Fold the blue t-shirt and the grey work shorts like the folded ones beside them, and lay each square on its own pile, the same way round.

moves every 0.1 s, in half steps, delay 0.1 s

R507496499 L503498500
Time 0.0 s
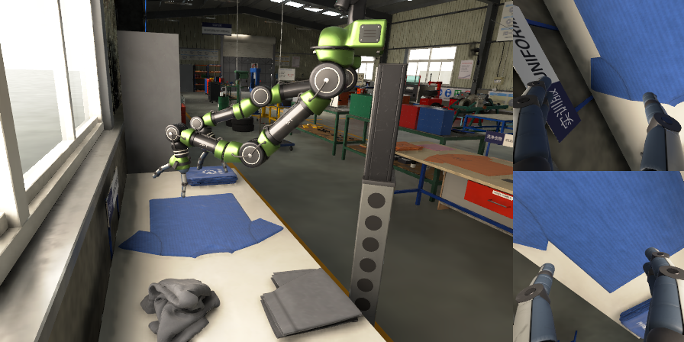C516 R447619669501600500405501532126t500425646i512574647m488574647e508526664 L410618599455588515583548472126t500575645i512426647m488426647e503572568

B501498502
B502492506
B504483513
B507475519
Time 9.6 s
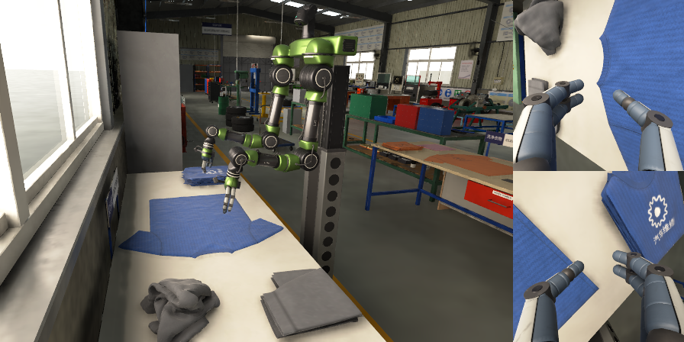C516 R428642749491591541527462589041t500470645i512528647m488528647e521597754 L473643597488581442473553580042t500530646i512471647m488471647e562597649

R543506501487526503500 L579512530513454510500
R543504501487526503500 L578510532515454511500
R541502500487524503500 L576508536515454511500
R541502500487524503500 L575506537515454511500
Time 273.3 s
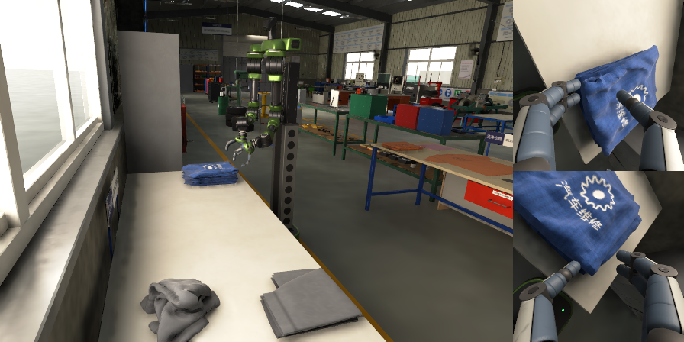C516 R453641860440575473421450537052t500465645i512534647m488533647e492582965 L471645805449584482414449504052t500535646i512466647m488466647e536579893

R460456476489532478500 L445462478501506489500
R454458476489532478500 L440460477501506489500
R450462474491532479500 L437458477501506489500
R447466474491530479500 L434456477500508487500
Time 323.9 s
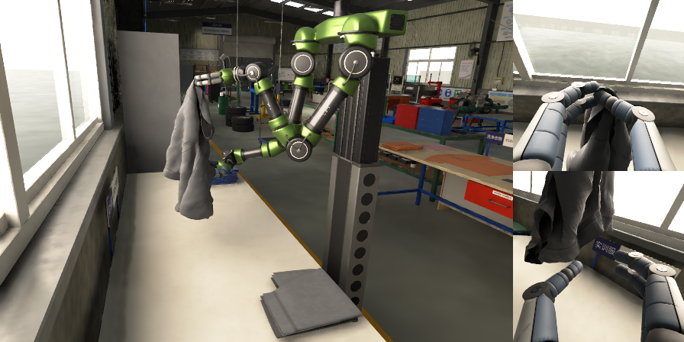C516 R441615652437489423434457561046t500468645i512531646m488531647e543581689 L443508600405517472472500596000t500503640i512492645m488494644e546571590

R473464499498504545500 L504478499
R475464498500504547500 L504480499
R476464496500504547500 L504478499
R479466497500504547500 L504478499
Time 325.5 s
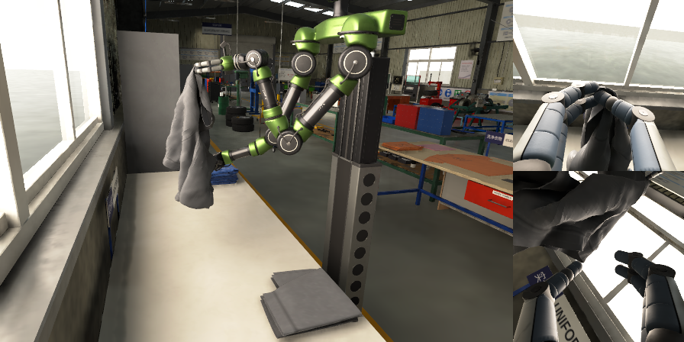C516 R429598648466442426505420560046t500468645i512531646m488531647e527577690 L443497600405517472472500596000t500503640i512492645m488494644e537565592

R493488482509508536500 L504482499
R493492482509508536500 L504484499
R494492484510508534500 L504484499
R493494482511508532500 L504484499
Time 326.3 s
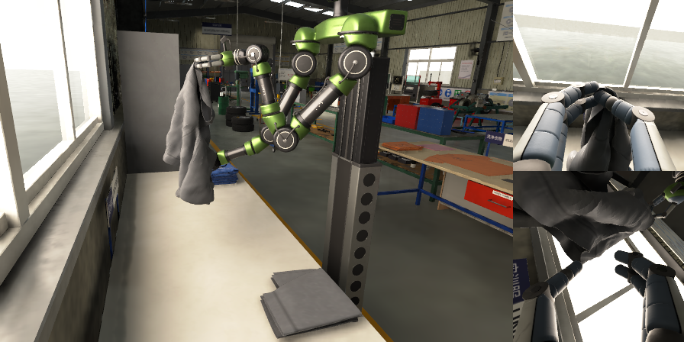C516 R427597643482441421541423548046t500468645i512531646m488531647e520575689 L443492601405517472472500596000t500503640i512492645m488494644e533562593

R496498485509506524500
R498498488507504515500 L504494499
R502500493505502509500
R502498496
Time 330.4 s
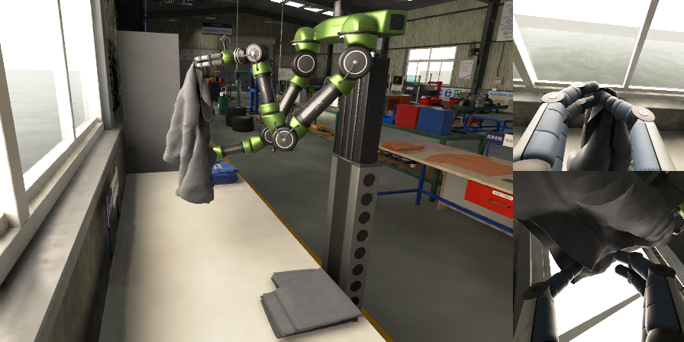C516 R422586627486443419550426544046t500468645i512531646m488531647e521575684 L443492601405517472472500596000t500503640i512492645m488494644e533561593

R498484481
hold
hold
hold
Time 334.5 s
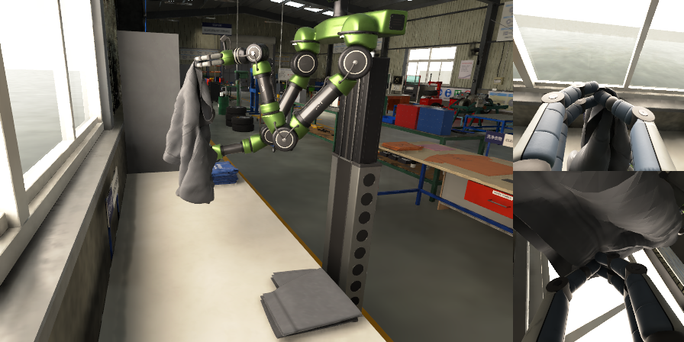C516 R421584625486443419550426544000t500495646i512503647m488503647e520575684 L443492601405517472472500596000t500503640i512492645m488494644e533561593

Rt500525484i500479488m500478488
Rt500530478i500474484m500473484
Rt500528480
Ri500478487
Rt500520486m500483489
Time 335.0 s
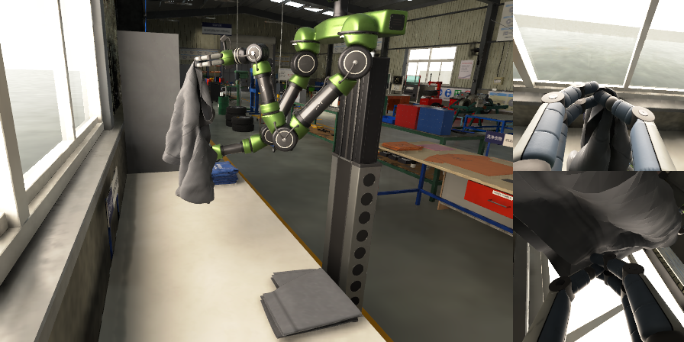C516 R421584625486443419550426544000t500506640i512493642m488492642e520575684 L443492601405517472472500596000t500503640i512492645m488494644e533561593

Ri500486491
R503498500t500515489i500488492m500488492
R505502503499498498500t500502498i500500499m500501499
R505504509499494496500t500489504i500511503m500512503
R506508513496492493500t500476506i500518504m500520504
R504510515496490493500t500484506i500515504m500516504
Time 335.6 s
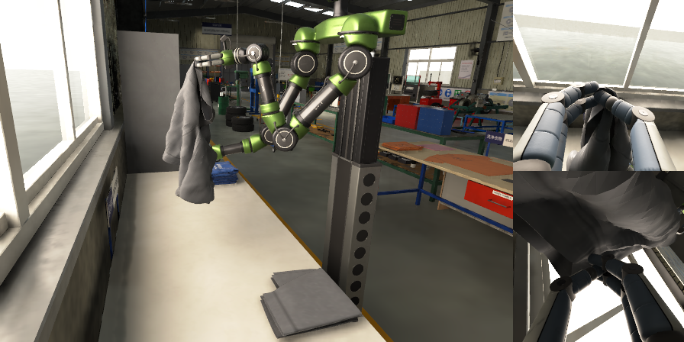C516 R422585626487443419549425545000t500504640i512495642m488495642e519574684 L443491601405517472472500596000t500503640i512492645m488494644e533561593

R506512516497488490500t500477506i500521505m500521505
R506512516498488491500t500482507i500519506m500519506
R507512518497488490500t500474507i500523506m500526506
R508514519497486490500t500479508i500519507m500520507
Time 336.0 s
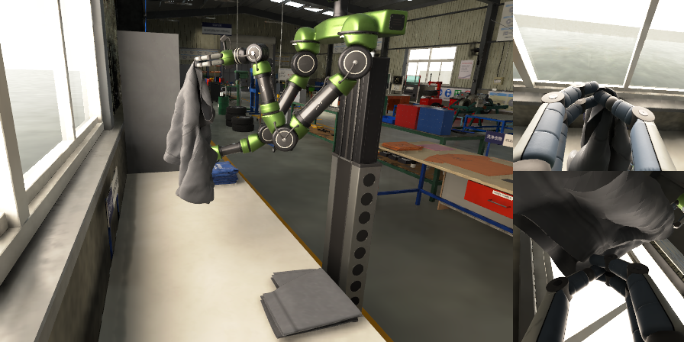C516 R422587628489442420542424549000t500503638i512497640m488496640e516573685 L443492601405517472472500596000t500503640i512492645m488494644e533561593

R508514522497486490500t500473508i500524507m500524507
R508514522497486490500t500484505i500515505m500512504
R508516522495486488500t500487501i500514501m500513501
R507514521495486488500t500495500i500507500m500506500
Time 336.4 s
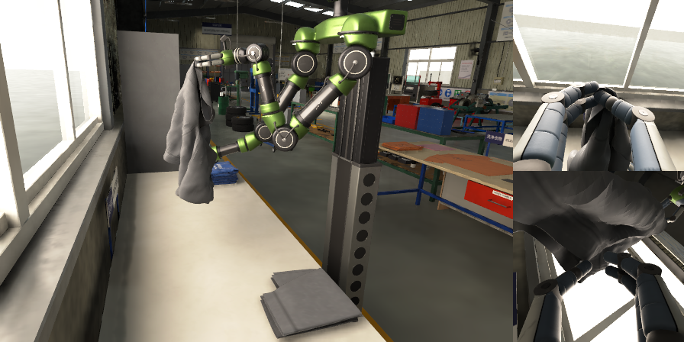C516 R423590632491441420533422554022t500480645i512518646m488518646e511570686 L443491601405517472472500596000t500503640i512492645m488494644e533561593

R507514521497486490500t500488500i500513500m500513500
R507512518497488490500t500495500i500505500m500505500
R507512518498488491500t500489500i500511500m500511500
R507510515496490493500t500491500i500509500m500509500
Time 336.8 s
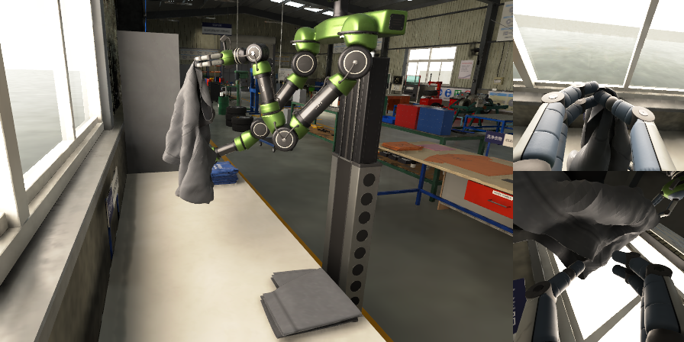C516 R423592635493439421524422558043t500469646i512529647m488529647e505567688 L443492601405517472472500596000t500503640i512492645m488494644e533561593

R506508513498490494500i500508500m500508500
R506504511498492494500
hold
hold
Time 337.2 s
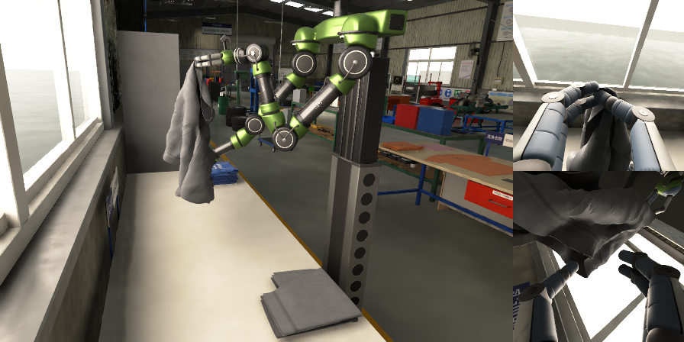C516 R423594637494438421519422560059t500461646i512537647m488537647e500563689 L443491601405517472472500596000t500503640i512492645m488494644e533561593

hold
hold
R506496498
hold
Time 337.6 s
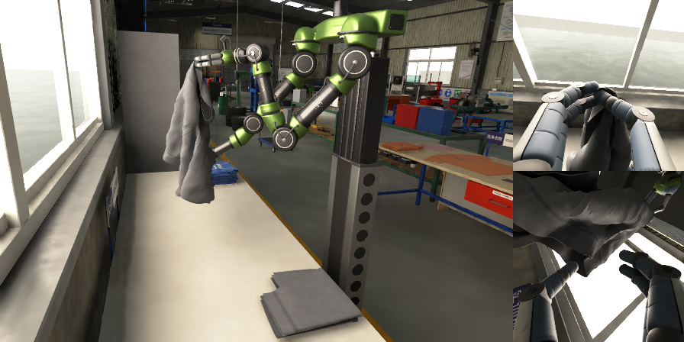C516 R423594638495438421518422560060t500461646i512538647m488538647e499562689 L443491601405517472472500596000t500503640i512492645m488494644e533562593

hold
hold
hold
hold
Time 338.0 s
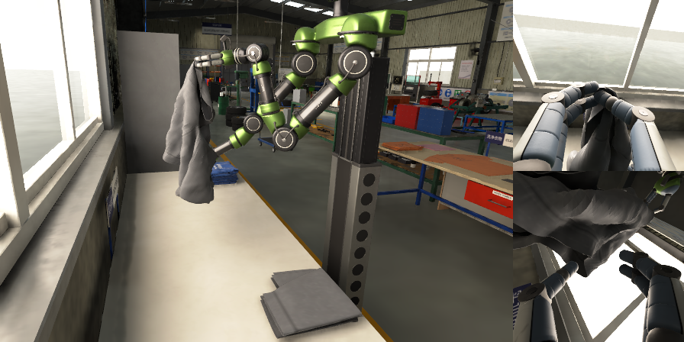C516 R423594638495438421518422560060t500461646i512538647m488538647e499562689 L443492601405517472472500596000t500503640i512492645m488494644e533562593

hold
hold
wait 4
R503496495
R501496489
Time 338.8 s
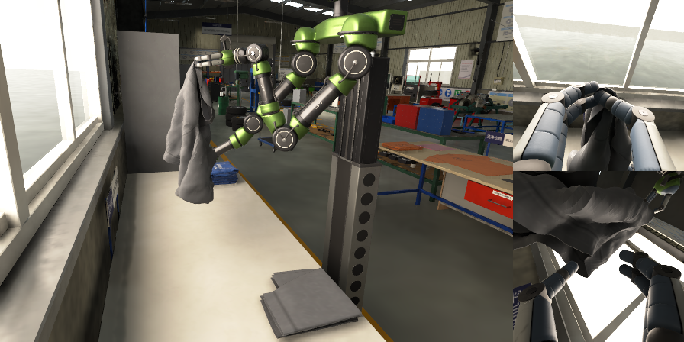C516 R423594638495438421518422560060t500461646i512538647m488538647e498562689 L443492601405517472472500596000t500503640i512492645m488494644e533561593

R502494483
R499494480
R501494479
R499492477
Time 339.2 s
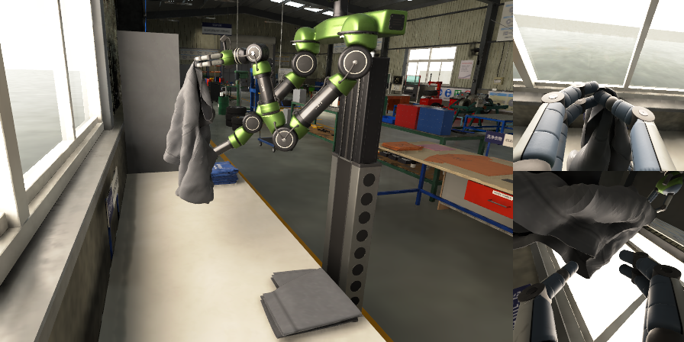C516 R423594635495438422518422560060t500461646i512538647m488538647e497560688 L443492601405517472472500596000t500503640i512492645m488494644e533561593

R501490476
R501488476
R504486476
R505486478
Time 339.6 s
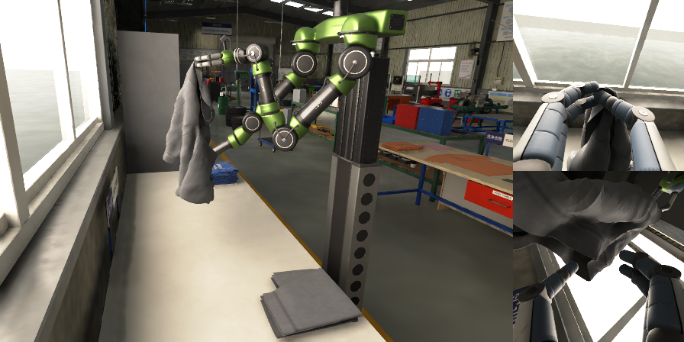C516 R422593632495438421518422560060t500461646i512538647m488538647e497561686 L443492601405517472472500596000t500503640i512492645m488494644e533561593

R508484478
R509482477t500501500i500499500m500499500
R511482475
R511478475
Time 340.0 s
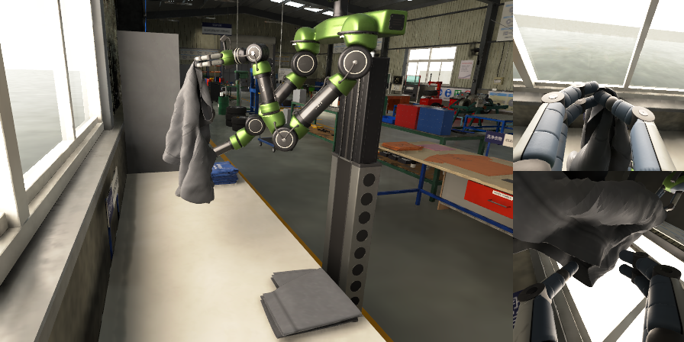C516 R423591628495438421518422560059t500462646i512537647m488537647e502564685 L443492601405517472472500596000t500503640i512492645m488494644e533561593

R511478478t500507499i500495500m500495500
R509476482t500503500i500497500m500497500
R508476488t500507499i500494499m500494499
R506476492t500515497i500488498m500488498
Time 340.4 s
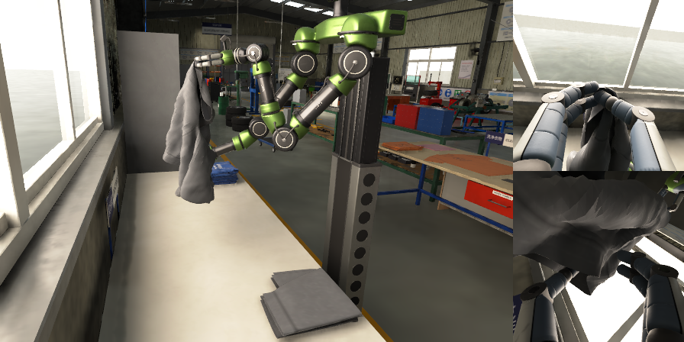C516 R423588625495438421518422560050t500466645i512533646m488533646e506567684 L443491601405517472472500596000t500503640i512492645m488494644e533561593

R506476495t500503500i500497500m500497500
R506478495t500508498i500493499m500493499
R505476496t500495502i500502501m500502501
R506478498t500498501i500501501m500501501
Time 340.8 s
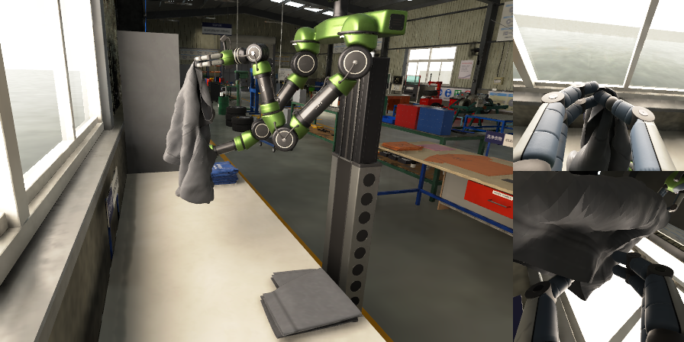C516 R424584625495438421518422560035t500475644i512526646m488526646e509569684 L443492601405517472472500596000t500503640i512492645m488494644e533561593

R507478496t500496502i500502501m500502501
R507478496t500500501
R507478496t500504499i500497499m500497499
R507480499t500502500i500498500m500498500
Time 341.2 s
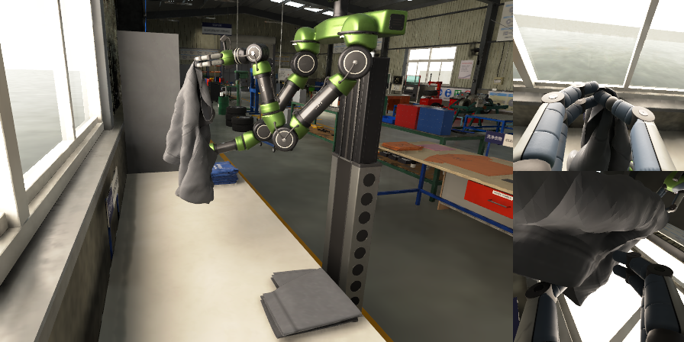C516 R424582624495438421518422560040t500472646i512528647m488528647e511570684 L443492601405517472472500596000t500503640i512492645m488494644e533561593

R507482499t500505499i500496500m500496500
R507484499t500499500i500499500m500499500
hold
Ri500501500m500501500
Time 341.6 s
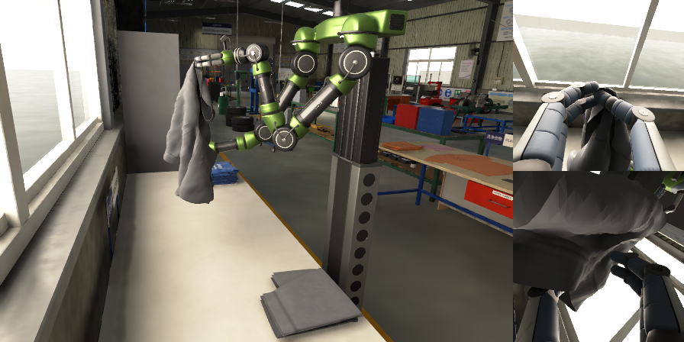C516 R425579624495438421518422560034t500474645i512525646m488525646e513571684 L443491601405517472472500596000t500503640i512492645m488494644e533561593

hold
hold
hold
R503498500t500501500i500499500m500499500
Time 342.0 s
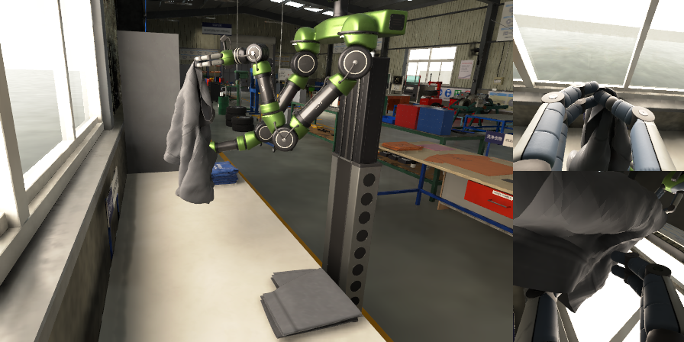C516 R425579624495438421518422560036t500473645i512526646m488526646e513571684 L443492601405517472472500596000t500503640i512492645m488494644e533561593

R503500500t500509498i500493499m500494499
R501502502t500501500i500499500m500499500
Rt500510497i500492498m500492498
R500504500t500501501i500498501m500498501
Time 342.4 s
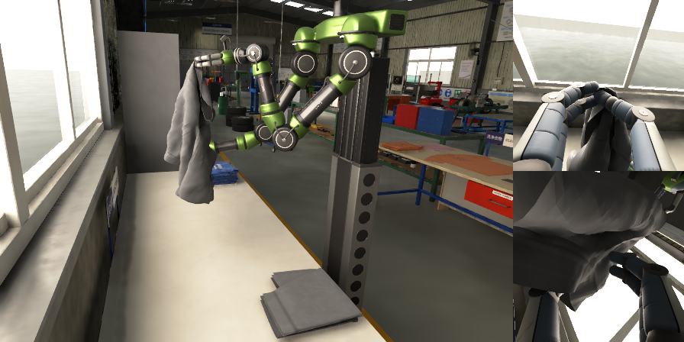C516 R425579625495438421518422560027t500478644i512522646m488522646e513571684 L443491601405517472472500596000t500503640i512492645m488494644e533561593

R502504499t500502501i500497501m500497501
R502504499t500501502i500498501m500498501
R502504499t500503501i500496500m500496500
R502504499t500504500i500495500m500495500
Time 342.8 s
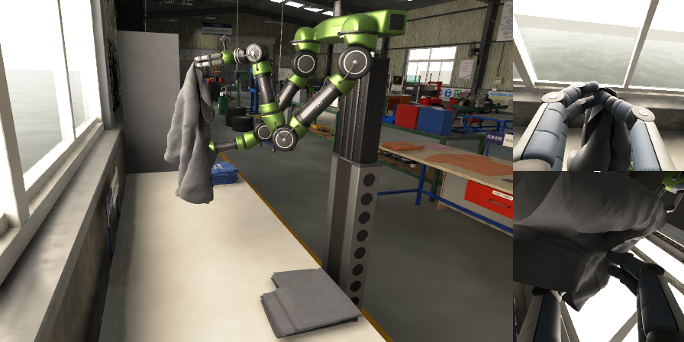C516 R424580625495438421518422560021t500481645i512519646m488519646e512571684 L443492601405517472472500596000t500503640i512492645m488494644e533561593

R502504499t500505500i500495500m500496500
R500504497t500505500i500495500m500496500
R501506494t500505500i500495500m500495500
Rt500505500i500495500
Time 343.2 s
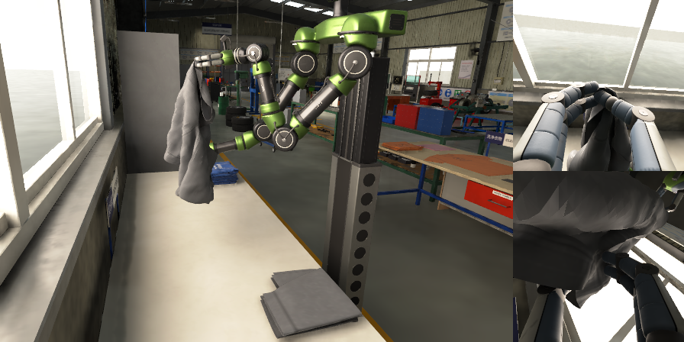C516 R424581624495438421518422560009t500487645i512512647m488513646e511570684 L443491601405517472472500596000t500503640i512492645m488494644e533561593

Rt500505500i500495500m500495500
Rt500505500i500495500m500495500
Rt500505500i500495500m500495500
Rt500505500i500495500m500495500
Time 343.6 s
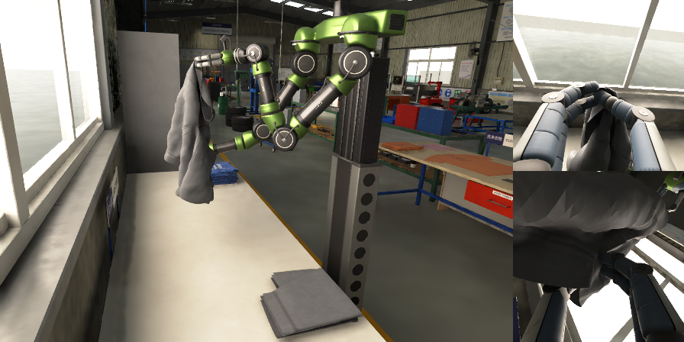C516 R424582624495438421518422560000t500492646i512508647m488508647e510570683 L443492601405517472472500596000t500503640i512492645m488494644e533561593

Rt500505500i500494500m500495500
Rt500506499i500493499m500494499
Rt500502499m500493499
Rt500516492i500486493m500487494
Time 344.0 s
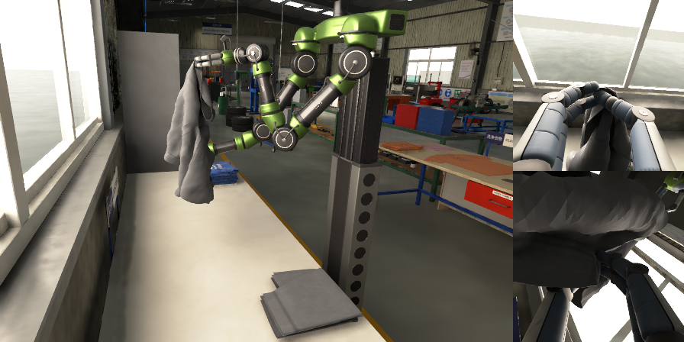C516 R424582624495438421518422560000t500493647i512506649m488506648e510570683 L443492601405517472472500596000t500503640i512492645m488494644e533561593

Rt500527484i500477488m500479489
Rt500535476i500472483m500473484
Rm500474484
hold
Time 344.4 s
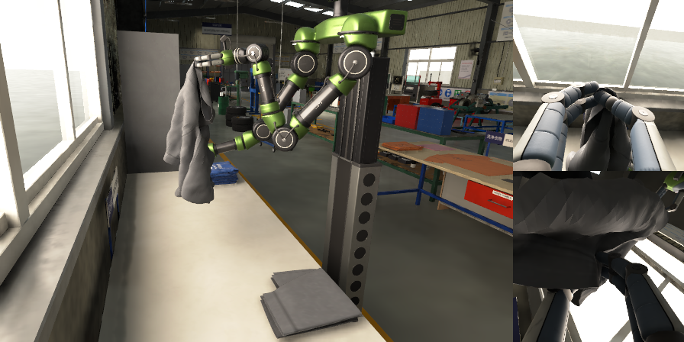C516 R424582624495438421518422560000t500495646i512505648m488504647e510570683 L443492601405517472472500596000t500503640i512492645m488494644e533561593

Rt500532478
hold
hold
hold
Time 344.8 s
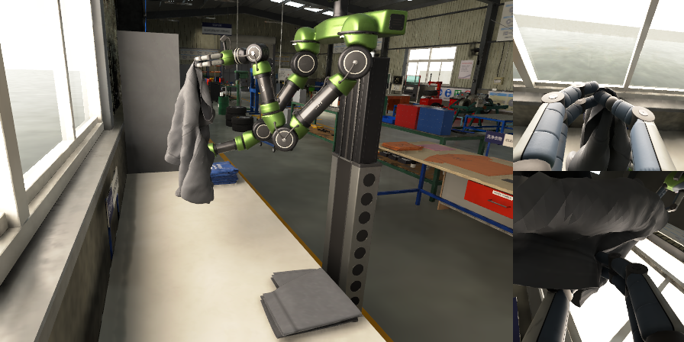C516 R424582624495438421518422560000t500495646i512505648m488504647e510570683 L443492601405517472472500596000t500503640i512492645m488494644e533561593

hold
hold
hold
hold
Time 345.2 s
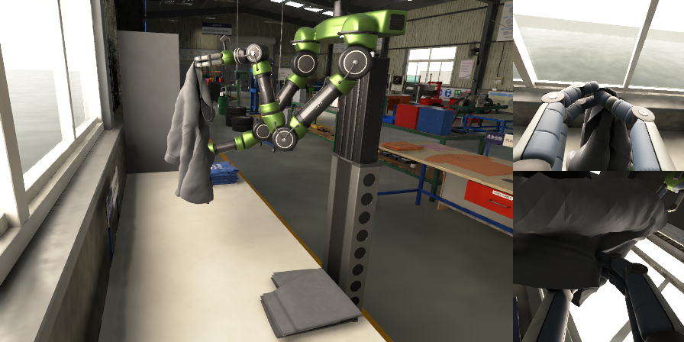C516 R424582624495438421518422560000t500495646i512505648m488504647e510570683 L443492601405517472472500596000t500503640i512492645m488494644e533561593

hold
hold
hold
hold
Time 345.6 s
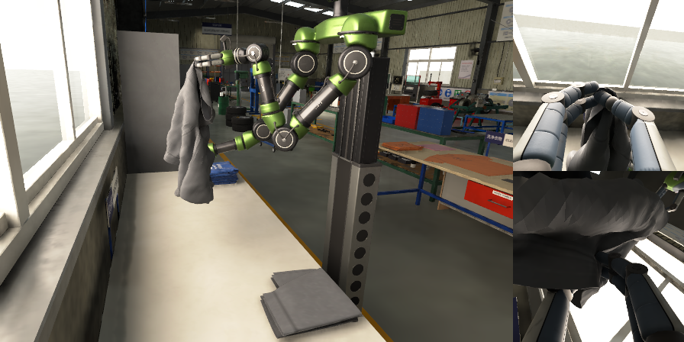C516 R424582624495438421518422560000t500495646i512505648m488504647e510570683 L443492601405517472472500596000t500503640i512492645m488494644e533561593

hold
hold
hold
hold
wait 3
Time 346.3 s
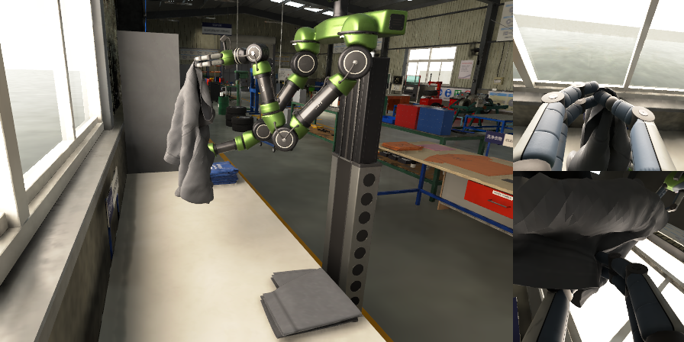C516 R424582624495438421518422560000t500495646i512505648m488504647e510570683 L443492601405517472472500596000t500503640i512492645m488494644e533561593

hold
hold
hold
hold
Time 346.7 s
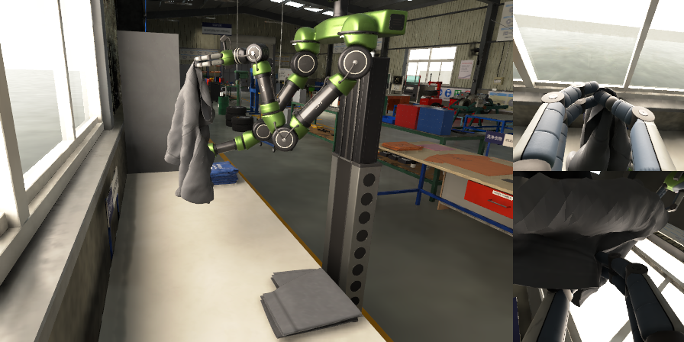C516 R424582624495438421518422560000t500495646i512505648m488504647e510570683 L443492601405517472472500596000t500503640i512492645m488494644e533561593

R503492503502502499500 L507498486
R501486507503504497500 L509500477500500500500
R500480510503506497500 L512504467
R499476511505508496500 L512506461
R500474513505508496500 L514508457499500498500
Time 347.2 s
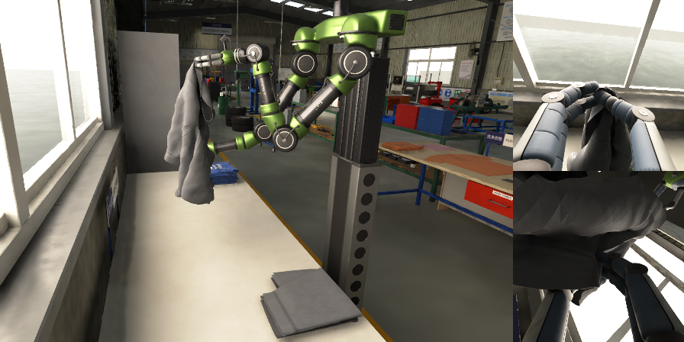C516 R423580625492440421518421559000t500495646i512505648m488504647e513571684 L444492597405517472472500596000t500503640i512492645m488494644e533562590

R499472514505510496500 L514508455500500497500
R499472514506510495500 L515510452
R497468515506510495500 L515512452500500497500
R498466517506510495500 L515514449
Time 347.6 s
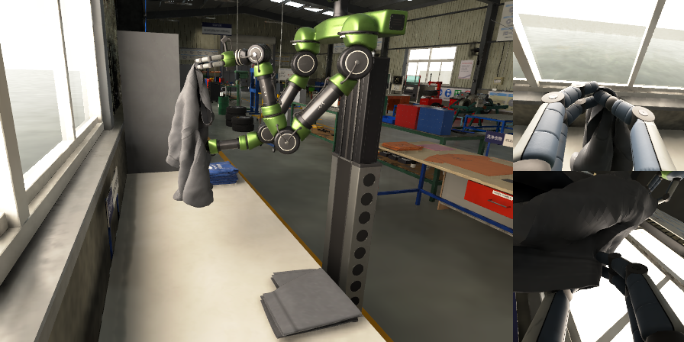C516 R422576627486442419519419555000t500495646i512505648m488504647e518574685 L445494590406519472472501596000t500503640i512492645m488494644e535564586

R498464517506510495500 L515518449
R498464517506512495500 L515520449500500497500
R498462517506512495500 L515522449
R497460515506512495500 L515522449500498497500
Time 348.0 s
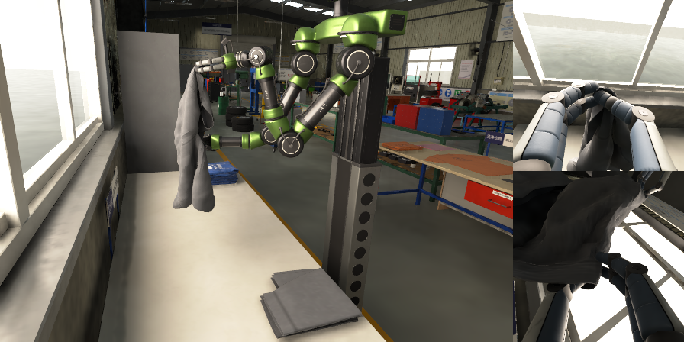C516 R421571630480446418519416551000t500495646i512505648m488504647e522576686 L447497582406520473472501596000t500503640i512492645m488494644e537566580

R497458515508514494500 L515526449497498497500
R497456515508514494500 L513528450
R499456514508514494500 L515530452499500496500
R499456511508514494500 L513532453
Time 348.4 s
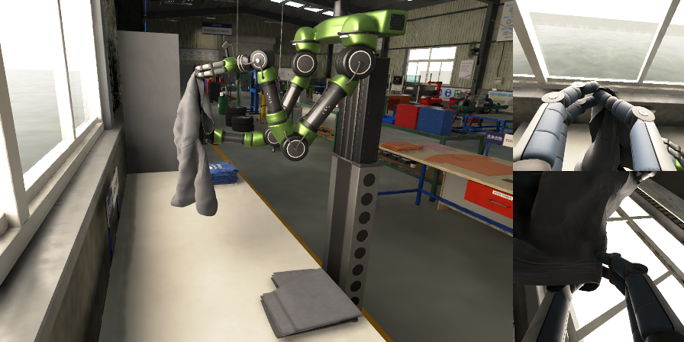C516 R420565633472450418520413546000t500495646i512505648m488504647e526577686 L449501575406521472472503596000t500503640i512492645m488494644e541568576

R499454508508514494500 L513532456500500497500
R501454507509514492500 L511536457500500497500
R502454506509514492500 L511540457
R501452504509514492500 L511544460500500497500
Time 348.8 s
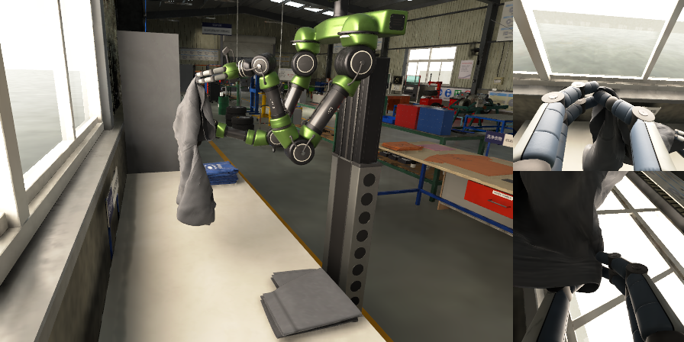C516 R419558634464456418520410540000t500495646i512505648m488504647e529578686 L450507568407523472472503596000t500503640i512492645m488494644e546571573

R500450503508514494500 L511550460499500496500
R500448503508516494500 L511554460
R501448502509516492500 L511558460
R501448502508516491500 L511562463500498497500
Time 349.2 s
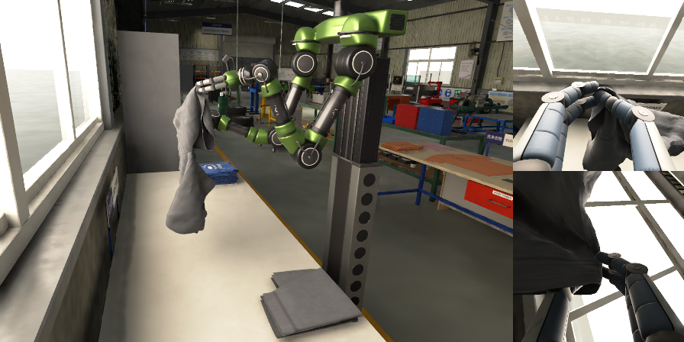C516 R419552635457460419519408535000t500495646i512505648m488504647e530578686 L451514562407525472472504596000t500503640i512492645m488494644e551573571

R501448502508514491500m500475485 L510564465
R501448502508514494500 L509564470499498496500
R501446502508516494500 L507566474499500496500
R501448502509516492500 L505566481499500496500
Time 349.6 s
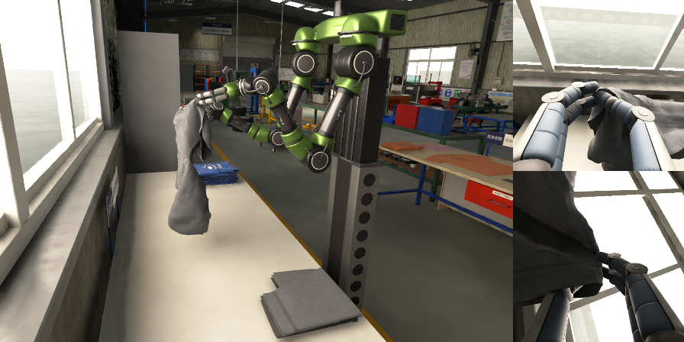C516 R418543635448467421517406528000t500495646i512505648m488504647e530578686 L452526556408527471472505596000t500503640i512492645m488494644e562577571

R501448502509516492500 L503564485
R501450502509514492500 L502564490500500497500
R503450500508514494500 L501560494500500497500
R504454499508514494500 L499560498499500496500
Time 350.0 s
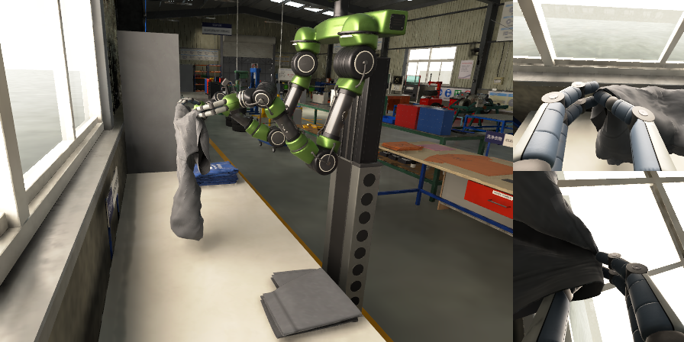C516 R418536635441473424515404523000t500495645i512505648m488504647e528578685 L452535553408528472472505596000t500503640i512492645m488494644e567579573

R506456498508514494500 L498560501
R506456495508514494500 L498558504
R506458492508514494500 L498556504500500497500
R507460486508512494500 L498554504
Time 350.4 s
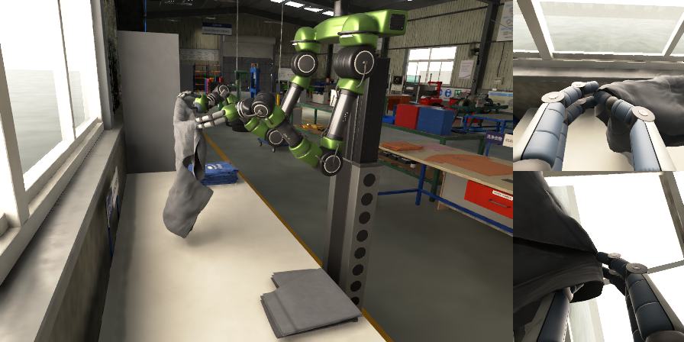C516 R418530635434479428513402517000t500495645i512505648m488504647e525577684 L452545553409530472472506596000t500503640i512492645m488494644e572580574

R510460484508512494500 L497554505500500497500
R510462481508512494500 L496554508
R512464480508512494500 L496552511499500496500
R511466478508512494500 L496550511
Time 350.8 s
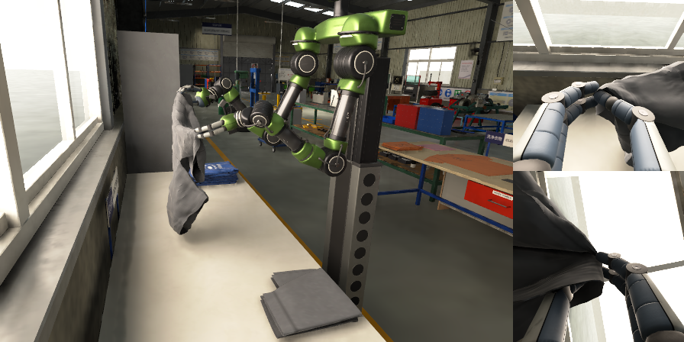C516 R419523632428485432510401511000t500495645i512505648m488504647e521575681 L450555554409531471472506596000t500503640i512492645m488494644e577581576

R511466478506512495500 L496548514
R511470478506510495500 L496546514
R511470478505510496500 L496542514499500498500
R511472478505510496500 L496540514
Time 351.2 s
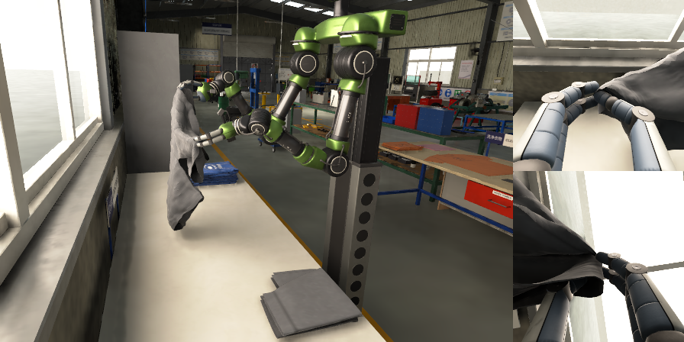C516 R420519629424490436507401507000t500495645i512505648m488504647e517573677 L449563556410533471472507596000t500503640i512492645m488494644e579582578

R512474480505510496500 L496538517500500497500
R510476481505508496500 L496536517
R510480484505506496500 L497530515
R508486488503504497500 L498520510499500498500
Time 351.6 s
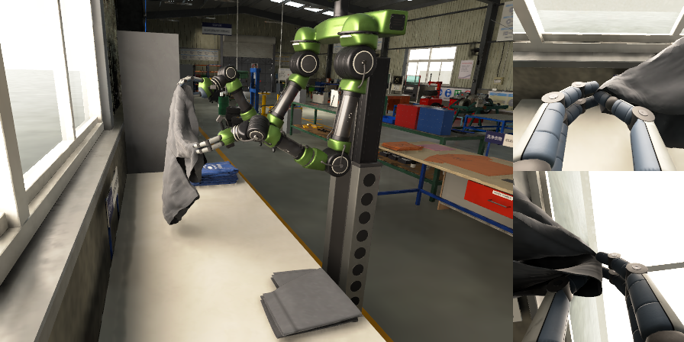C516 R421515626420493440505400504000t500495645i512505648m488504647e514571673 L448569558410534471472508596000t500503640i512492645m488494644e581582578

hold
R504494499
hold
hold
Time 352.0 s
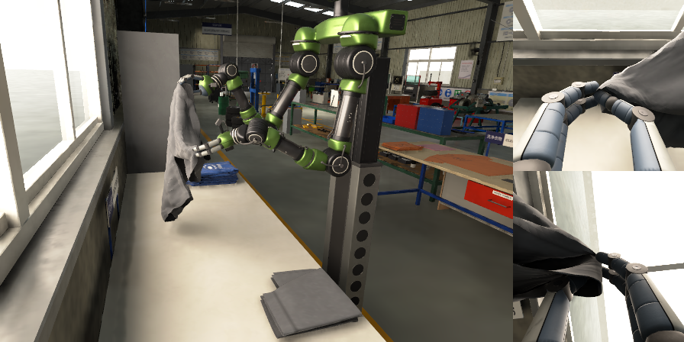C516 R421514624419495441504400503000t500495645i512505648m488504647e513570672 L448571559411534471472508596000t500503640i512492645m488494644e581582578

R503498500
hold
L503500500t500483490i500519490m500517491
Lt500494497i500509495m500507496
